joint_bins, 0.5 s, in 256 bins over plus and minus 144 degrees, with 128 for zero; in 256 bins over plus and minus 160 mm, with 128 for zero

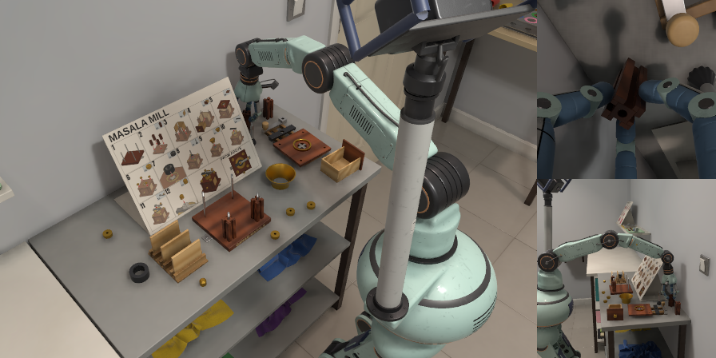R joints 8 60 49 0 58 -131, 701 -101 67, 14 -3 -99, -54 84 -10, 26, tips 0 -20 146, 19 10 147, -19 10 147. Torso joints 305. Base. Camera -310 814 1049, 51 -52 -68, -70 -71 2

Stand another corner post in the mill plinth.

129 121 128 129 136 118 21 128 128 128 128 128 128 128 128 128 128 128 128 128
